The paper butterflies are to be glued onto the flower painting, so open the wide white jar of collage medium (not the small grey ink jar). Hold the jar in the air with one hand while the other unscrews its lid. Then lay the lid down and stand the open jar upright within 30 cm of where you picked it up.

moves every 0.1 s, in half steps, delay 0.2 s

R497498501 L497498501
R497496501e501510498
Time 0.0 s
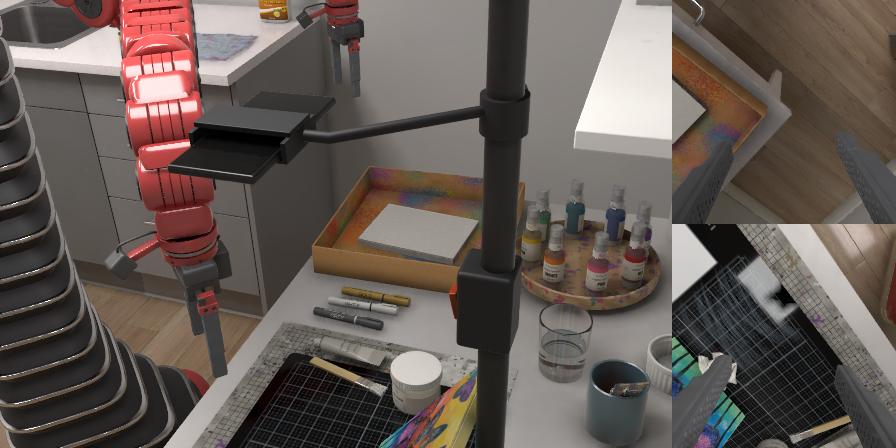C531 R450653444500600500459500591080e439572491 L495650650500600500459500591080e448567639

Re497522501
Re492538502
Re487544502
Re484542500
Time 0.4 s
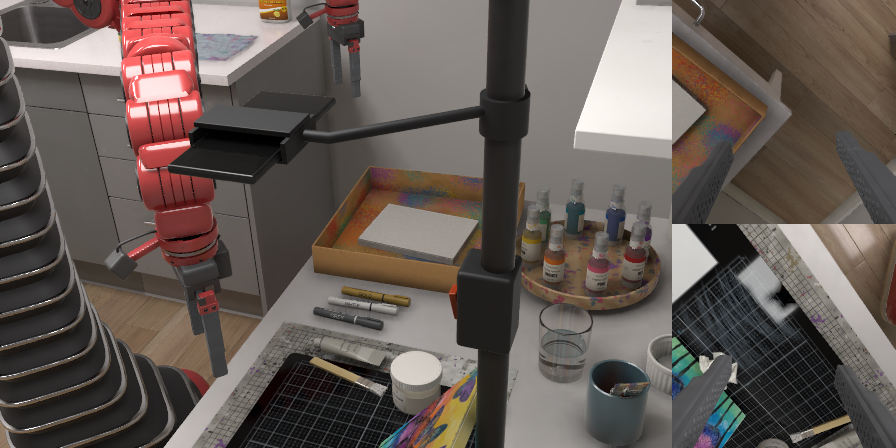C531 R450653444500600500459500591080e439574491 L495650650500600500459500591080e448567639

Re483538497
Re480536495
Re479536492
Re478534489
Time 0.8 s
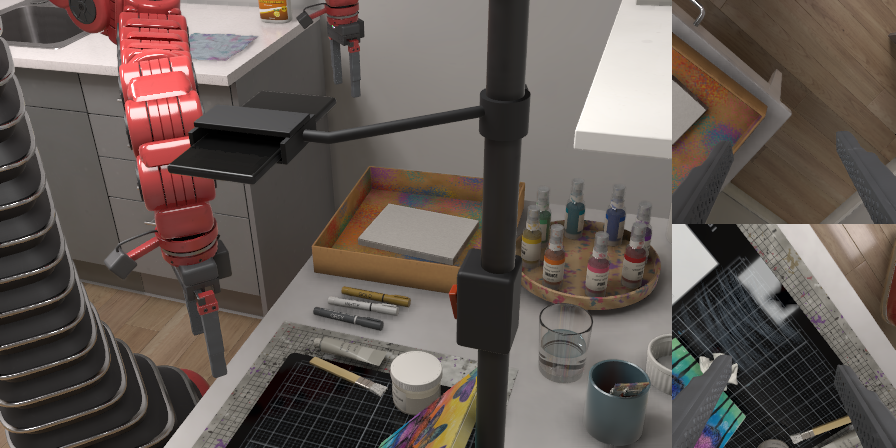C531 R450653444500600500459500591080e436581491 L495650650500600500459500591080e448567639

Re481530489
hold
R501498503499504497500e488520493 L498498496500506500500
R503496507500510496500e490512497 L497498489500512500500
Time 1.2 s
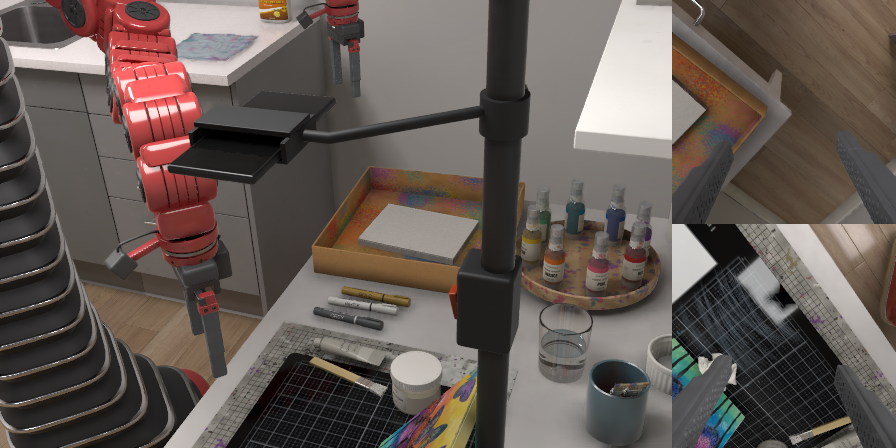C531 R450653444499600500459500591080e432586490 L495650650500600500459500591080e448567639

R506496509501522491500 L497500477500526500500
R513494510500534488500 L497502466500540500500
R518496516503548483500 L498502450500558500500
R526496518505560480500 L499504436498574499500
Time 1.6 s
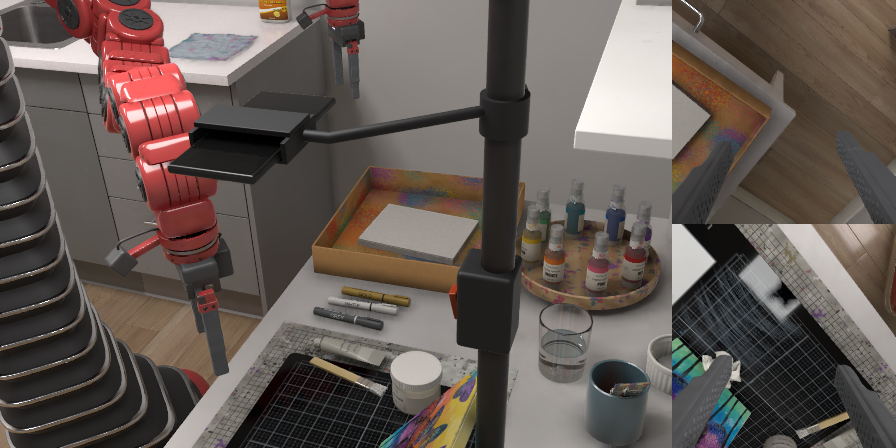C531 R451653445503600500468501595080e429589490 L495650647500600500470500595080e449567637

R533494523508570475500 L498506426498586499500
R539490524509580473500 L495506420498594499500
R540490527515584472500 L493506416500598500500
R541490529518586471500 L489506414500600500500e495496443
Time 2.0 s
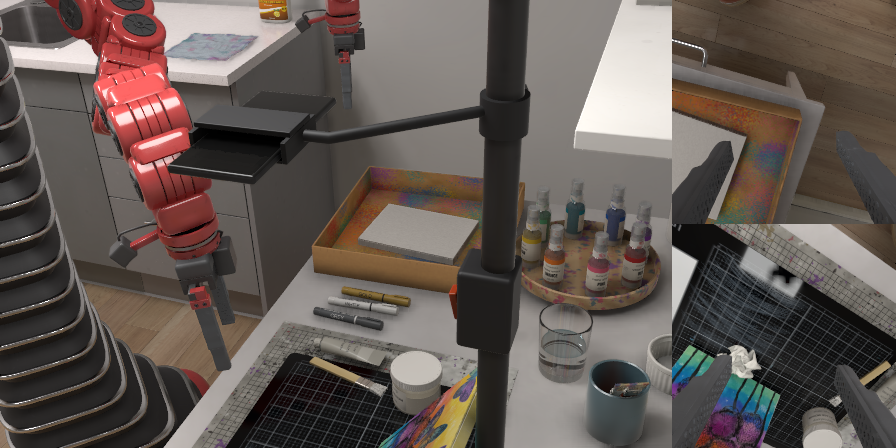C531 R457652448516599500505500600080e424591492 L495651636500600500515500599080e448566630

R540488527523586470500e459516517 L489508414501602498500e489516442
R540488527526586469500e448530508 L488508416499602497500e485520444
R539492528530584469500e445542502 L485508416500602500500
R541490529533582469500e447540506 L481506416500600500500
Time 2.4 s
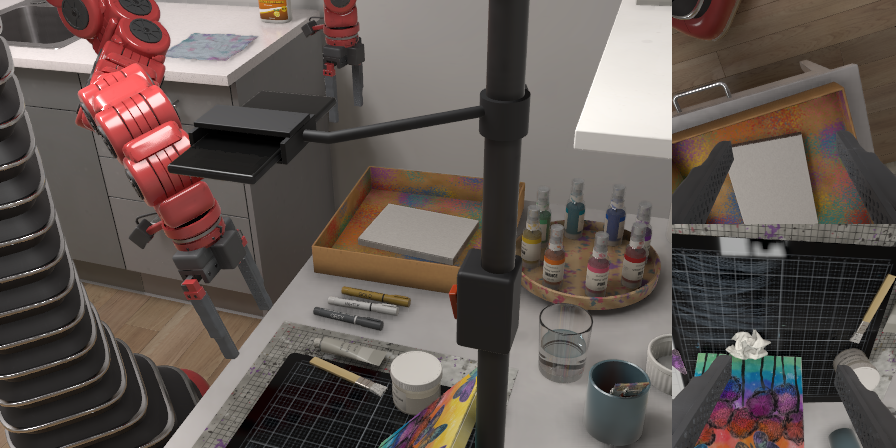C531 R464651452531595499551485585080e418593495 L494653622500600500567500574080e447567621

R538492530536578468500 L481508420500598500500
R537492527537572471500e459536510 L480508425498592499500
R535490524538570472500e467532508 L481504427498590499500e503472464
R537492527542570469500 L475506426500592500500e507470465
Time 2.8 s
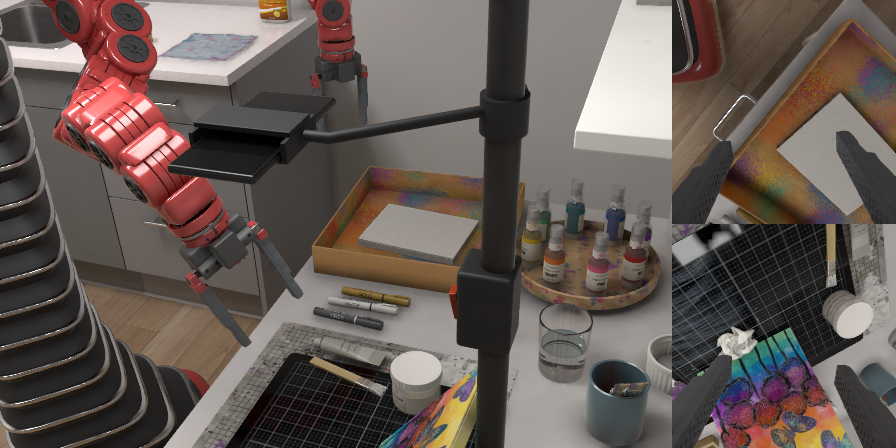C531 R471650456546589498577461550080e409599496 L492655608500600500596500528080e446566613

R537490527547572470500 L472506422500596500500
R539490528550572467500 L471506421500600500500
R539490528555570468500 L471506421498600499500
R540488527558568467500 L465508423500600500500
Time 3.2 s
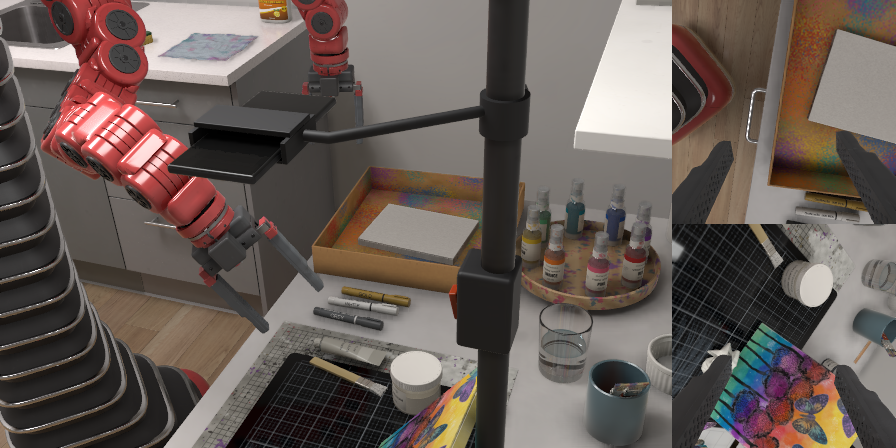C531 R477649461559581498580441505080e404604498 L488656595500600500597500474080e447561607

R539488528560564466500 L463508422500600500500
R537488527562562467500 L462508421500602500500
R536492529565560467500 L461508422497602501500
R538488526566558468500 L459506421497602501500
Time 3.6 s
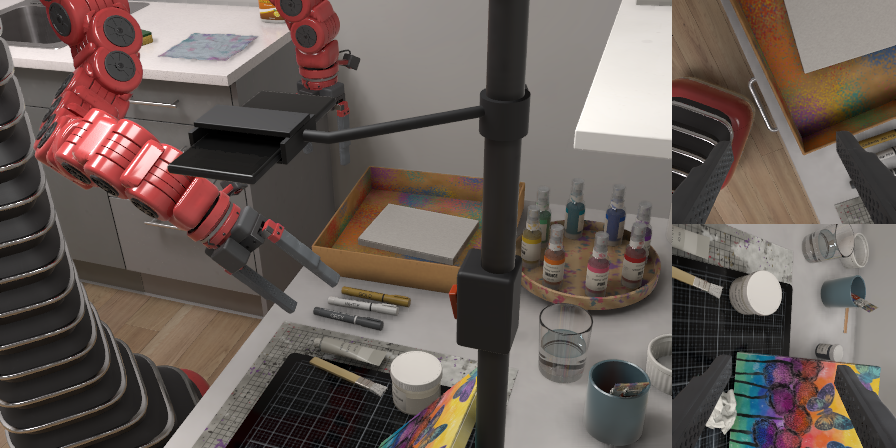C531 R484648465572569498562435456080e400609502 L483658582500600501567501426080e445560599

R537490527571554468500 L458508423497600501500
R537490527574552468500 L454508423500600500500
R535490526574548468500 L452508424500600500500
R534488525570544470500 L450508428500596500500e470522456
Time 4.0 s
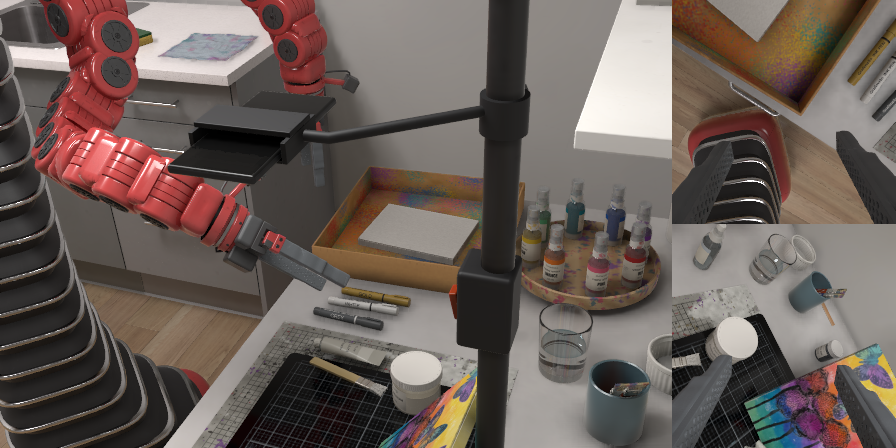C531 R491647469583556498531452418080e398615505 L476660569500600500516500401080e442562592

R530490523563536473500 L453508434497590501500e471520459
R525492520557530476500 L458504442497578501500e475520468
R520494517546522481500 L466502451498564499500e480520479
R513494513534516486500e505514510 L474500466500546500500e487524490
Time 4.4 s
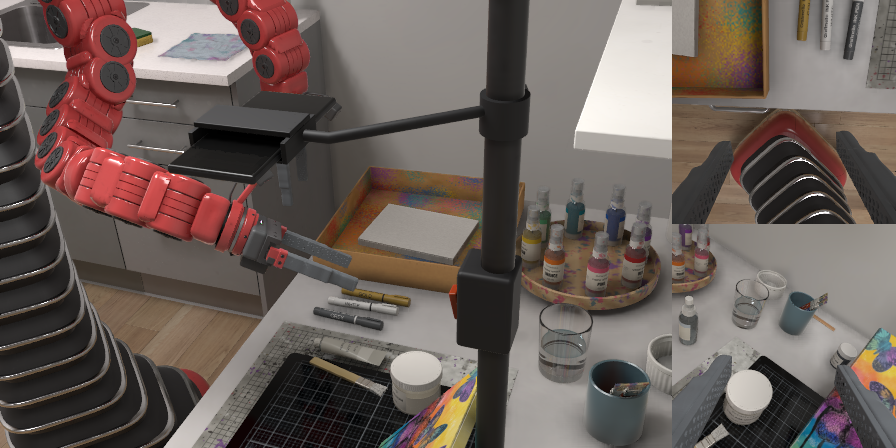C531 R496646473590543497505483402080e398621509 L469661558500600500464500407080e437565585

R508494510522510490500e505514508 L480502479500530500500e492524498
Re504508505
hold
hold
